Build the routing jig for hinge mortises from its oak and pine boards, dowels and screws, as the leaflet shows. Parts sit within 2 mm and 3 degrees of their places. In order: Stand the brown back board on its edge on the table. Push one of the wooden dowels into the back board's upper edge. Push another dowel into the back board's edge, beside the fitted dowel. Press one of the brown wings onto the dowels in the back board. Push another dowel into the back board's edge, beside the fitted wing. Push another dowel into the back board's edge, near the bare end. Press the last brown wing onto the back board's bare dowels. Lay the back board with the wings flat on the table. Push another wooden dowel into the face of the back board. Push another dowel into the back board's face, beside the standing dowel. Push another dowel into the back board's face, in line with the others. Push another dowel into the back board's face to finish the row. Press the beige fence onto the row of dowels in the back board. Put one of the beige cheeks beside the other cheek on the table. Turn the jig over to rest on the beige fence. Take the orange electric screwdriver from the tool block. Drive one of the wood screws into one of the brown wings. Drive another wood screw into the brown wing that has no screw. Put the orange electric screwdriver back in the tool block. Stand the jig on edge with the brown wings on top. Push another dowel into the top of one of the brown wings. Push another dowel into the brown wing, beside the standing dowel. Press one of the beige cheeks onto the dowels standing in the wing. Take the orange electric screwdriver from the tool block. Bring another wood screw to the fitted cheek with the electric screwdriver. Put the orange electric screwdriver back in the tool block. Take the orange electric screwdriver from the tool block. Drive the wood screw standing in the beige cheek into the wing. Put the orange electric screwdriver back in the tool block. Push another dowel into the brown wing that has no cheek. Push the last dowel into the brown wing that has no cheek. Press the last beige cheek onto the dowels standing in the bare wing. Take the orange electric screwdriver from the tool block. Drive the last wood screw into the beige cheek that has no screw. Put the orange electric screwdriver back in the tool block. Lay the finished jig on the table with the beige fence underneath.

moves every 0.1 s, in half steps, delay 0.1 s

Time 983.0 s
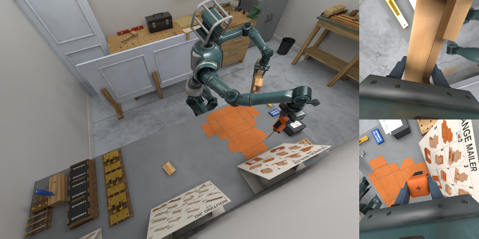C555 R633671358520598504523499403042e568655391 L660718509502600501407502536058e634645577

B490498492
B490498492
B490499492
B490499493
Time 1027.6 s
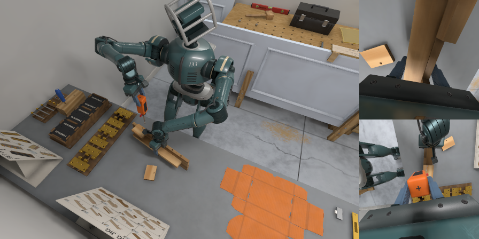C553 R457683414519598492461500408042e405646478 L478755383499600498561503579058e547669387

R463446521502520501500
R432464536502526501500e478488556
R410484546502528501500e469500572
R406502551503528503500
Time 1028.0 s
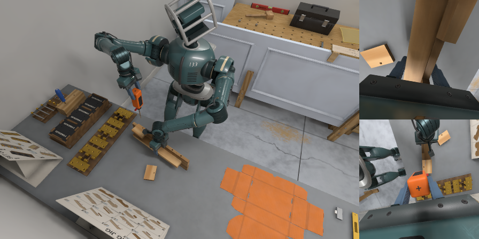C553 R450674418517598491450500414042e404643485 L478755383499600498561503579058e547669387

R405510552503530503500
R403512554504530502500
R403510554504530502500
R403510552501530503500
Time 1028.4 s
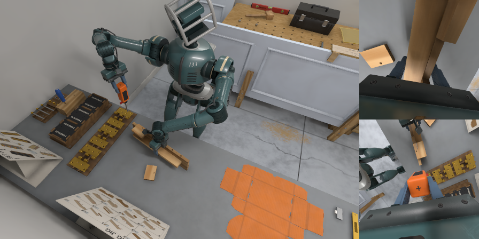C553 R432675428514598489434501425042e397647501 L478755383499600498561503579058e547669387

R403510552501530503500
R405510552501528503500
R403510554501530503500
R403510552502530501500
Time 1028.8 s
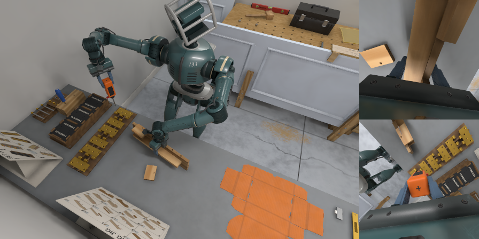C553 R409678440509599487418500443042e393653515 L478755383499600498561503579058e547669387

R403510552502530501500e500520550
R403510552501530503500e502518546
R406510551499528502500e502520540
R403510552499528502500e503518534
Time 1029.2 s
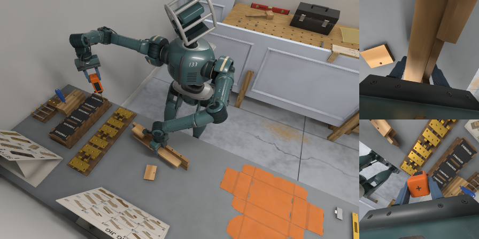C553 R388680451505599486407500462042e393658526 L478755383499600498561503579058e547669387

R403510552499530502500
R403510552499530502500
R405510552499530502500
R403508552497530501500
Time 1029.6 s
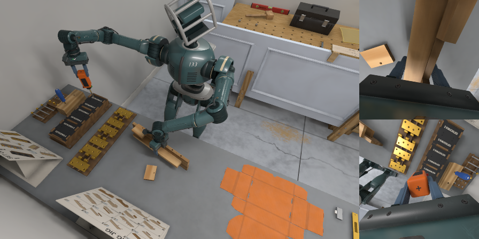C553 R368683462502599485402499482042e393662532 L478755383499600498561503579058e547669387

R403508552497530501500
R404510550497530501500
R404510550497530501500
R404508550497528501500
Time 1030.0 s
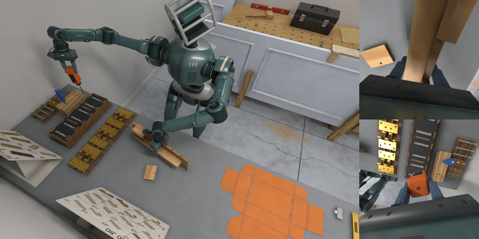C553 R350685472499599483400499502042e393663533 L478755383499600498561503579058e547669387

R402508549497528501500
R405512548497530503500
R422528540498528504500
R440542528499524502500
